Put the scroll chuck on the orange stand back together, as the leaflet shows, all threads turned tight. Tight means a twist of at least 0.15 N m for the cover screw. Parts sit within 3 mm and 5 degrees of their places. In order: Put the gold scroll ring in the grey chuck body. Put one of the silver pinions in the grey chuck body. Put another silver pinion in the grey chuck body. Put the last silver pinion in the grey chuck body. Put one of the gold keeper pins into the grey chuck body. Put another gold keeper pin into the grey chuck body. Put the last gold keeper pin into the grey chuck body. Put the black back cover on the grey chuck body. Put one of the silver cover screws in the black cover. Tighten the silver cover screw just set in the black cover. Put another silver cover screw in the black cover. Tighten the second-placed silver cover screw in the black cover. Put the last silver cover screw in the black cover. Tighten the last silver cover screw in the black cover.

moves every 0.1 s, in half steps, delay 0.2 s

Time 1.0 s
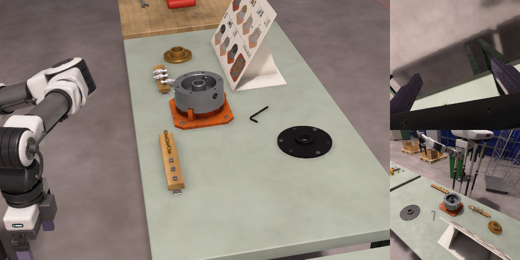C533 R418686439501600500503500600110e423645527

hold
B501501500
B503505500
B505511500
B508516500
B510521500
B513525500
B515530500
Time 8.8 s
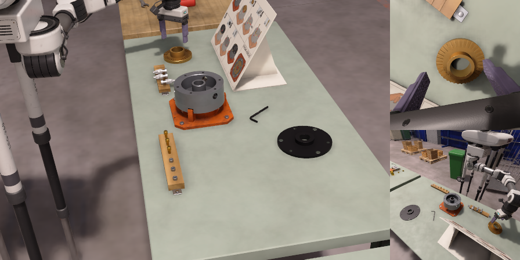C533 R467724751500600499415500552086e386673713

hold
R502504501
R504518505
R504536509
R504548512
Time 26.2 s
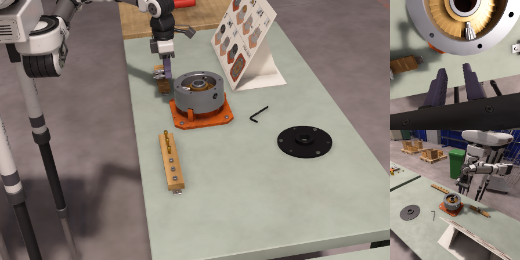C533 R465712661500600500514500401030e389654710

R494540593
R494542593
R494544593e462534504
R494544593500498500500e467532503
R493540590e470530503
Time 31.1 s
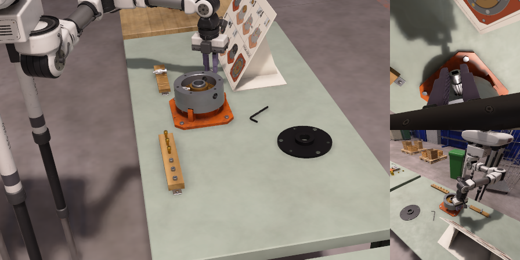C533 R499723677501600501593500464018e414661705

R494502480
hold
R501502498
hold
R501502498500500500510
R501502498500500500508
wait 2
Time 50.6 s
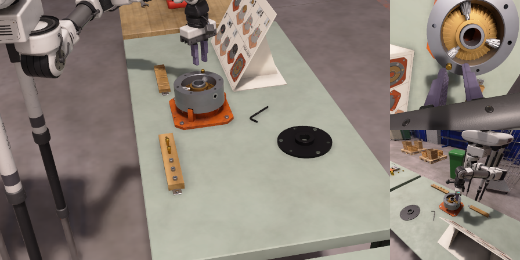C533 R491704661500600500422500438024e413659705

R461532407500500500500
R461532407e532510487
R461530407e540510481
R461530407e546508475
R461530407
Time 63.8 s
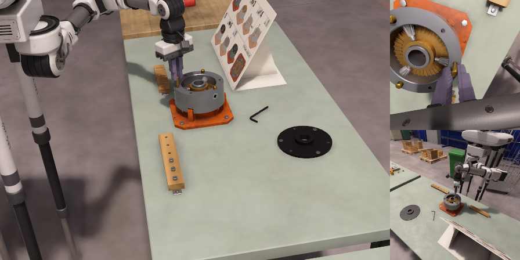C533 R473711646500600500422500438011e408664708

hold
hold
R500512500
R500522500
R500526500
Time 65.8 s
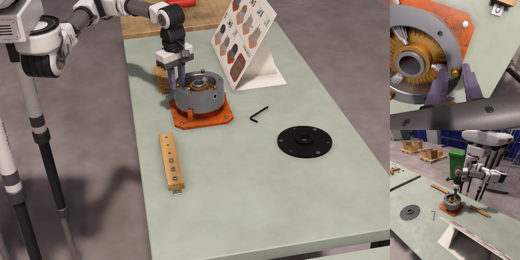C533 R473717646500600499422500438024e408667708

R540458471502500501500
R555476457
R563492452
R558500456
R546500468
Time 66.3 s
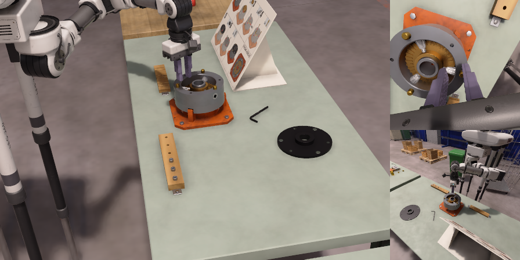C533 R483708639500600500422500438024e422661701

R526500481
hold
hold
hold
B504500500
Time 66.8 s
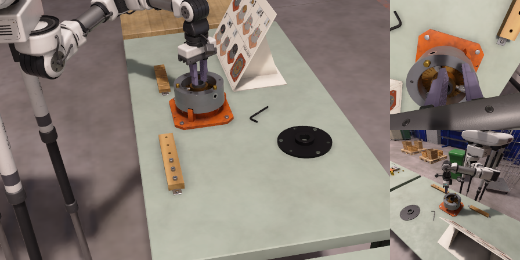C533 R491708633500600500422500438024e428660697

B516502500
B532505500
B544507500
B546508500
B539506500
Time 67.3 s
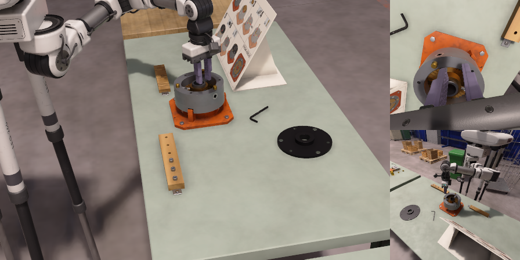C533 R502708635500600500422500438024e440660699

B524504500
hold
hold
hold
hold
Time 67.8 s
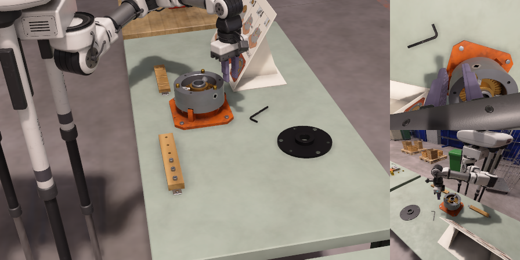C533 R514708636500600500422500438024e451660701

hold
hold
hold
hold
hold
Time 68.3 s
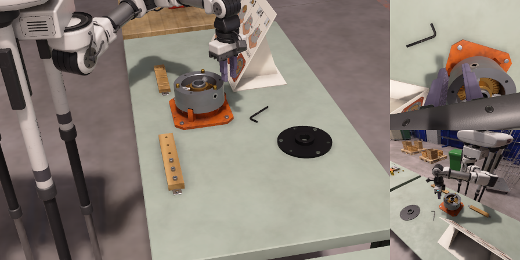C533 R513708636500600500422500438024e451660701

R522504483
R546510465500500500540
R563522448500500500540
R575530441500500500540
R579534438500500500540
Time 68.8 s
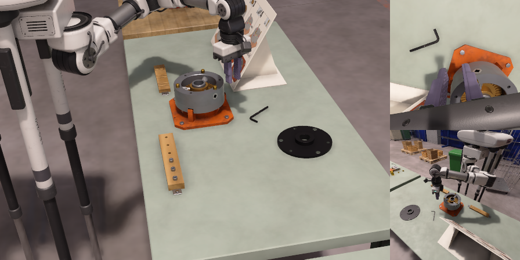C533 R520709632500600500422500438024e459660694

R580536437500500500540
R580536437500500500538
R579536438
R579536438
R579536438
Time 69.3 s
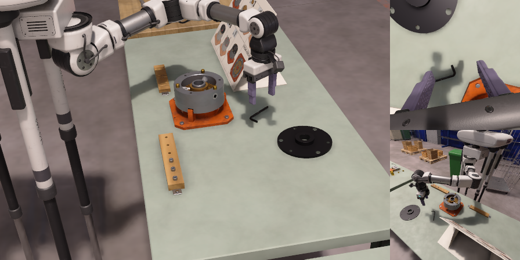C533 R541718615499600500422499438082e478665675

R580536437
R579536438
R573534444
R563530452
R538518469
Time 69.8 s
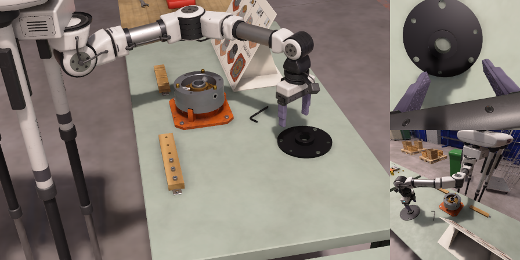C533 R563727600499600501422500438085e490670648

R514506490
hold
hold
R493520515
R487538528
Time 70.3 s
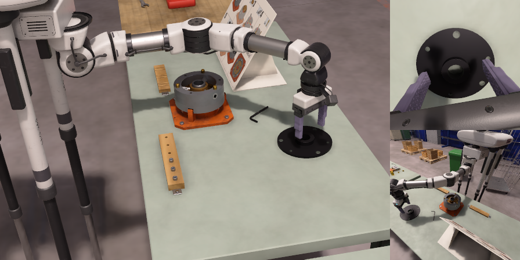C533 R569730595500600501422500438085e492672640

R487550528
R493546515
R497530505
hold
R500500500
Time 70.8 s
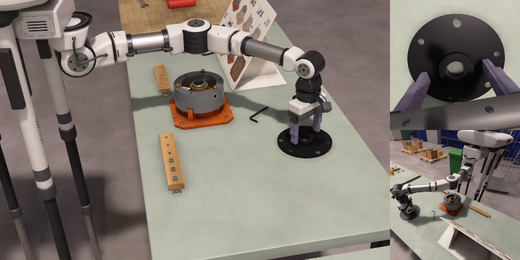C533 R567741599500600501422500438085e490677647

R500498500500500500460
R501500498500500500460
R501500498500500500460
R500500500500500500460
R499500502500500500460
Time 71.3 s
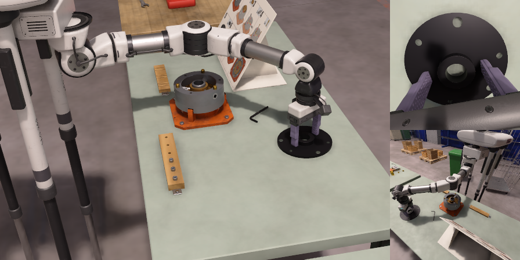C533 R567741599500600501422500438065e490677646

R501500503500500500490
R501500503500500500490
R501500503500500500490
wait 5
R494472506500498500500
R483442508
R461418513498494499500
R435412521500492500500
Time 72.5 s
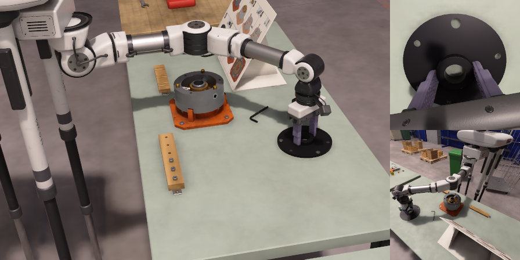C533 R566739600500600501422500437055e490674649

R418426529500490500500e470468582
R412442532500488500500
R408454534500486500500
R408456534500488500500
R408456537500488500500
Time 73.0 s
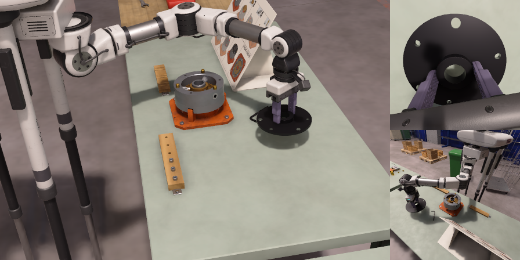C533 R547723606500600501428500431056e481666670

R409456540500486500500
R411456544500486500500
R412456546500488500500
R413456549500488500500
R414458550500488500500
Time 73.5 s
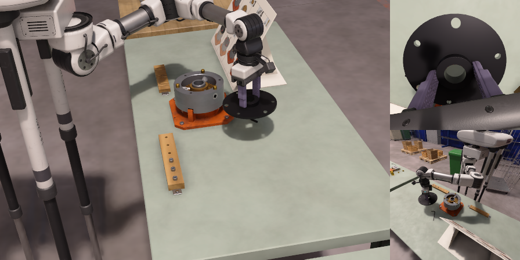C533 R523714616500600500437500422056e466660689

R417458554500486500500
R419460558500486500500
R419468558500486500500
R420482556500488500500
R440510543500490500500
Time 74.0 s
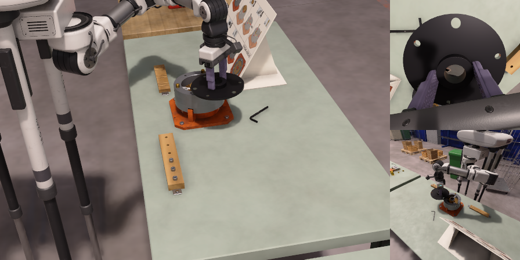C533 R498704631500600500448501415056e445656703

R462532526
R484524511
R496504502
R498492499
hold
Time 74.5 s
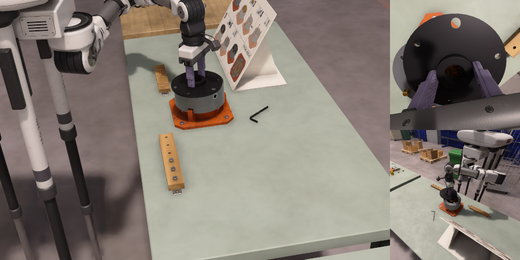C533 R489710637500600501452501412056e434659709

hold
hold
R502494523
R505496548499498502500
R505498560
R504498557
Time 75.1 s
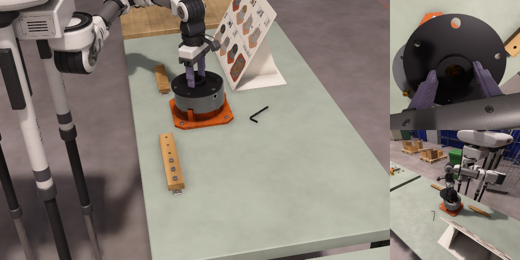C533 R489710640500600500452500413056e430661710

R504500538
R502504520e490516505
R501508506e498516503
R499510502e499510502
R498504499e500502500
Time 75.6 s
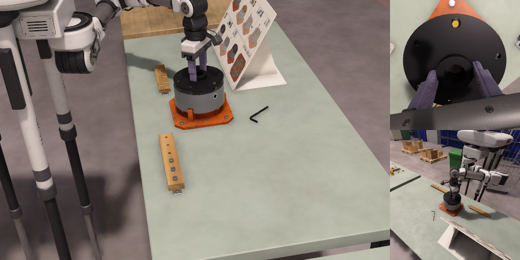C533 R490712651499600500452500412056e425665713

Re500498500
hold
hold
hold
R500492500
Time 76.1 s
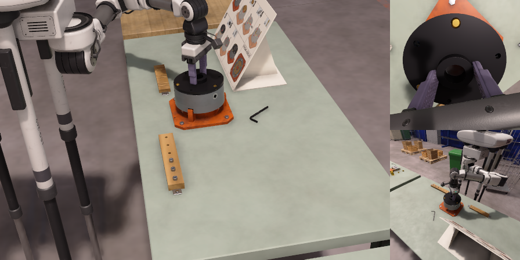C533 R490714651499600500452500412055e425665713

R500496500
R500502500
R500502500
hold
hold
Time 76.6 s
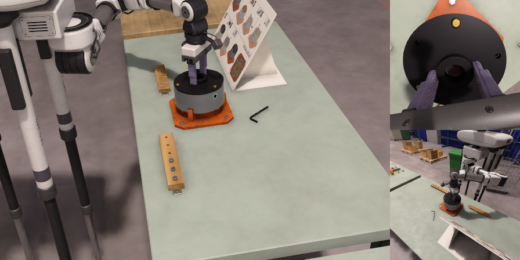C533 R490715651499600500452500412056e425666713

R500506500500500500513
hold
hold
hold
hold
hold
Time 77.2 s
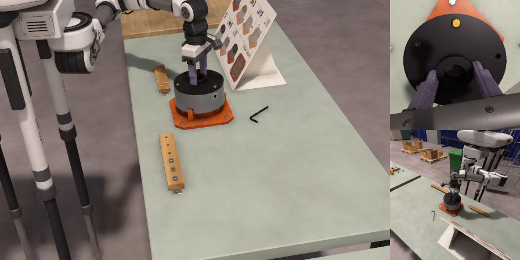C533 R490715651499600500452500412060e425666713

hold
hold
hold
R498472499
R497448493500498500460
R489454465500488500460
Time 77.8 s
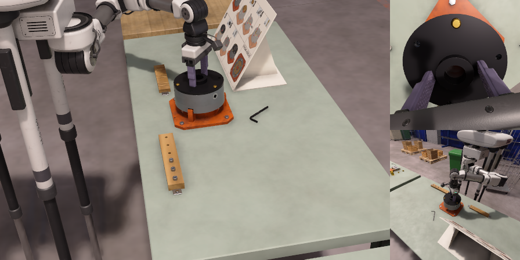C533 R490714651499600500452500412069e425665713

R479476435500478500460
R474502413500472500500
R474518406500468500466
R471526404500466500500
R471528404498468499500
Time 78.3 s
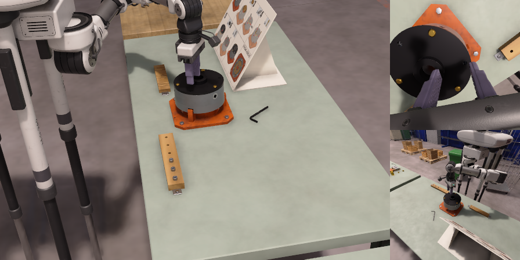C533 R485709634500600501471501404031e435657708

R471528404498468499500
R471528404499466502500e581484447
R471528404499466502500e584486437
R471528404500468500500e584486430
R471526404498468499500
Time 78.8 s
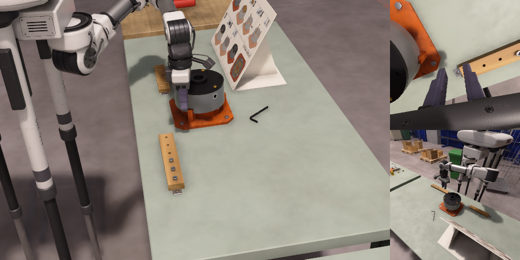C533 R477717608499600501502501400026e456651695

R471526404498466499500
R472528405498466499500
R474530410500468500500
R479538432500476500500
R487544457498486499500
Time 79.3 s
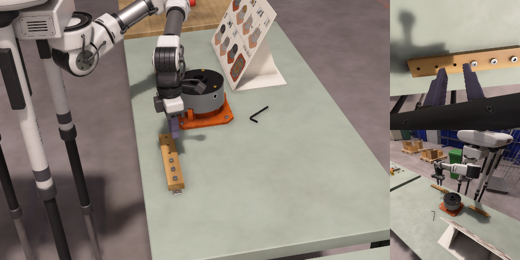C533 R470725582500600501531501405026e476647670

R493530481497494501500
hold
hold
R500500500500500500500
R500502500500502500500
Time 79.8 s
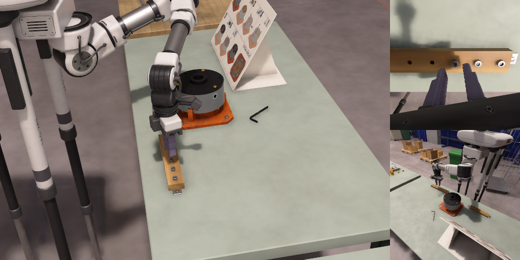C533 R469731577500600500538500407026e481649663

R502512501500516500500
R500526500500532500500
R500536500500532500500
R500538500500524500500
R500524500500514500500
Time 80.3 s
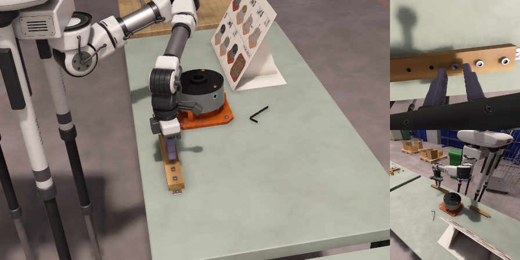C533 R469736577500600500521500402026e482652662

R498508499500504500474
R500500500
hold
hold
hold
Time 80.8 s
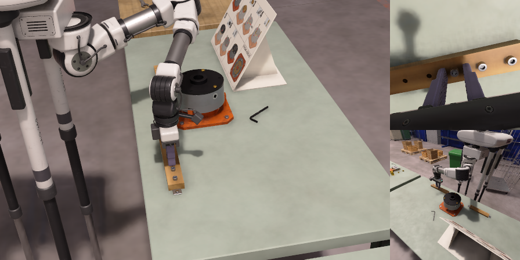C533 R469739577500600500515500401025e483654662

hold
hold
hold
R499474502e495492508
R500446507500496500500e486478519
R505430529500484500500
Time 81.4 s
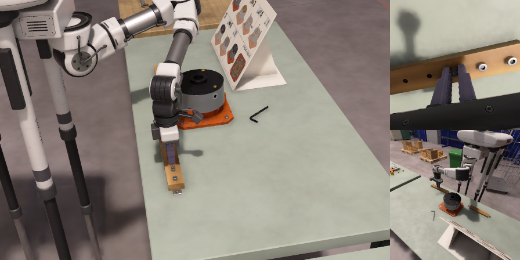C533 R469737577500600500516500401012e482654662

R507428556500468500500
R511442577500454500500
R513458593502444501500e423480596
R514470598502440501500e421516604
R515476601500440500500e412524599
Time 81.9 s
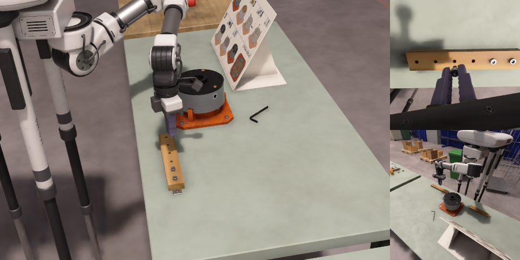C533 R470720592500600500546500411011e467645681

R515478601500440500500e401508587
R514478603502440501500e393494572
R515478601502440501500e391492561
R515478601502440501500e394492549
R513478600501440498500
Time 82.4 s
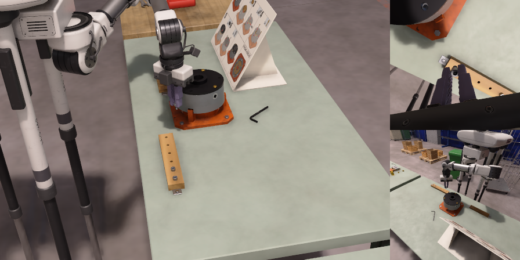C533 R474714620500600500586500450011e440647703

R513478600501438498500
R515476601502438501500
R515478601502440501500
R516484599500440500500
R513490596500442500500e435500506
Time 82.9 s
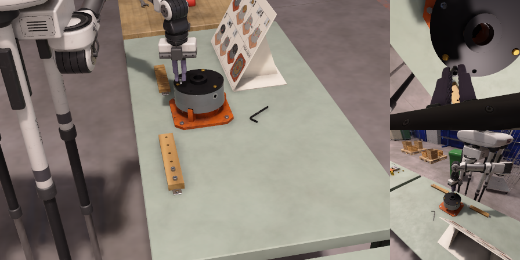C533 R477708647500600500600500504011e413644710

R511508577500456500500
R508524552503470499500
R504520524503484499500
hold
R500500500
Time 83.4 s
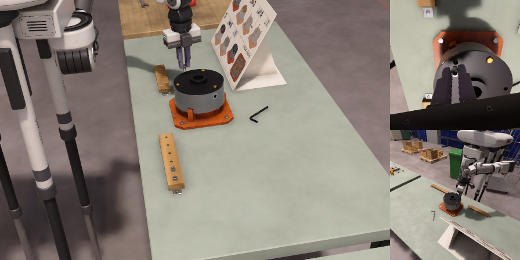C533 R479710664500600501592500540011e402645711

hold
R500502500
R501510498
R501518498
R501522498
R500520500
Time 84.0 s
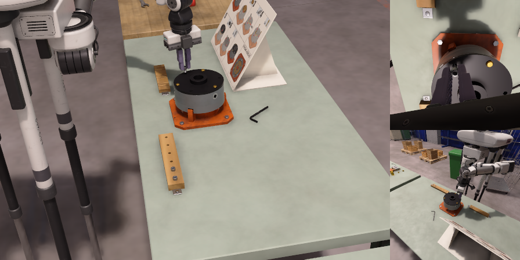C533 R479712664500600501592500540011e403646711

R500512500
hold
hold
R502506501500548500500
R502506501500596500500
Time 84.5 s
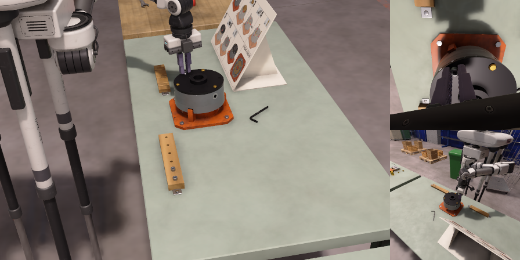C533 R479714664500600501592500540012e403647712

R502506501500616500500e504546512
R502506501500618500500
R502506501500620500500
R502506501500620500500
R502504501500620500500
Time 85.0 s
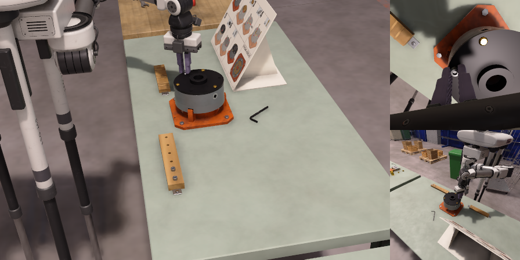C533 R479714664500600500577500436011e404656714

R502504501502618501500
R502504501502618501500
R502504501500620500500e507538504
R502504501500620500500
R502504501500618500500
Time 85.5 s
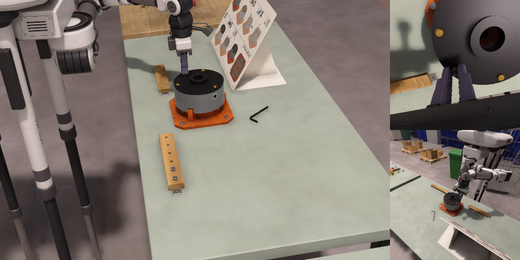C533 R479714664500600501489501401012e405665715

R503504499500618500500e504514500
R503504499500620500500e498490499
R503504499500620500500
R502504501502620501500
R503504499502620501500e502500501
